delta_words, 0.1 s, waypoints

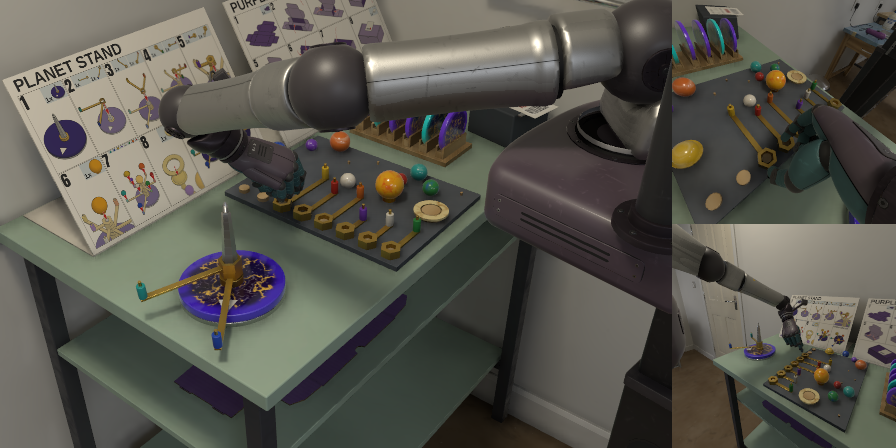R -92 701 1148, 6 91 42, 99 0 -13, 25, tips 15 19 124, 15 74 126, 6 43 74, -10 40 66, -22 39 60. Base. Camera 764, 0 56 83, 100 0 0

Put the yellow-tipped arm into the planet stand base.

R right 0 tipaway 0 open 1t500500500i500500500m499501499r500500499l500500500 B500501500
